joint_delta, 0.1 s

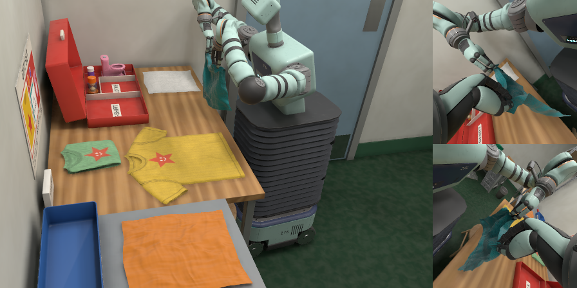R joints 111 90 -53 133 151 -77 17, 357 -126 1031, 0 -1 -100, 17 98 -1, 0, tips 13 35 103, 17 46 105, 4 44 104. L joints 104 56 -43 124 137 -89 33, 370 13 1022, -1 0 -100, 1 100 0, 0, tips 13 -35 103, 18 -48 105, 4 -47 105. Torso joints 120. Base. Camera 985 1469 1671, -34 -77 -55, -93 36 7

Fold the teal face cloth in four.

Rt501510496i500492497m500499499 L500500500499500500499501t501492497i499507498m500502499 B500500500
